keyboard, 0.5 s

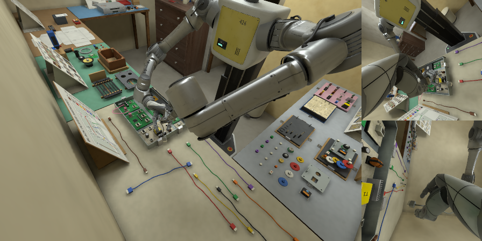R -42 626 506, 9 36 -93, 96 -28 -2, 21, tips 14 25 134, 17 77 135, 7 47 80, -11 43 71. L 0 432 418, -40 91 14, -34 0 -94, 5, tips 16 -35 134, 17 -64 135, 7 -49 67, -11 -47 60. Base. Camera 760, 5 74 67, 100 -7 0

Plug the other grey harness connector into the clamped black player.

R> d10 f17 s29 q2 L> x5
